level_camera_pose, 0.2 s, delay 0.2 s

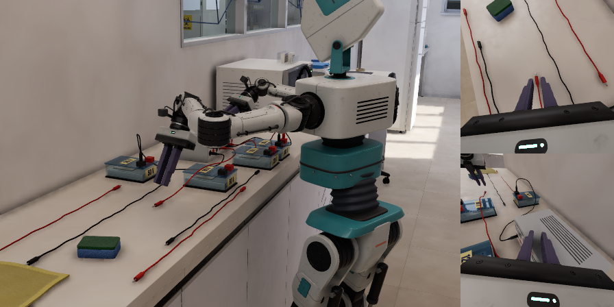R -54 483 2198, -73 50 -46, -53 0 85, 20. L -206 543 1632, -30 87 -39, -80 0 60, 20. Base. Camera 1538, 0 27 96, 100 -1 0
R487621800427550454447500585020 L449636658470587461420500560020 B500500500

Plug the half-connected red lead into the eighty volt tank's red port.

L448636656471587459419500558020
